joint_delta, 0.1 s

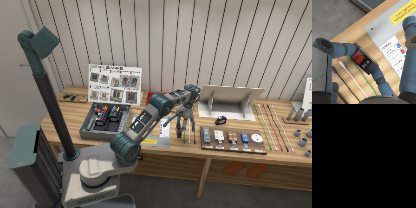R joints 1 -27 51 61 -15 87 -38, 594 202 927, -30 -13 -95, 17 97 -19, 48, tips 0 -35 156, 98 0 156, 0 32 156, -98 0 155. Torso joints 595. Base. Camera 173 -675 1939, 22 73 -65, 96 -28 1

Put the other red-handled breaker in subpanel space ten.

R451540396640476443616486t500516494i500500500m500478491r500500500 B500500500
